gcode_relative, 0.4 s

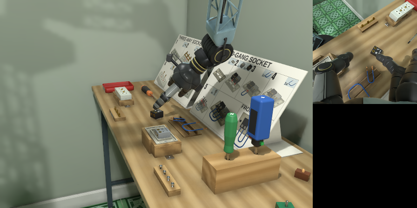R 655 44 98, -23 63 -75, 94 34 -1, 65, tips 0 -45 176, 30 125 157, 0 43 178, -30 125 157. Camera -110 -606 459, 70 62 -35, 66 -75 0

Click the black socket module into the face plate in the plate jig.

G91 G1 X24.8 Y26.9 Z-15.8 A0.0 B0.0 C-23.7 S65.2
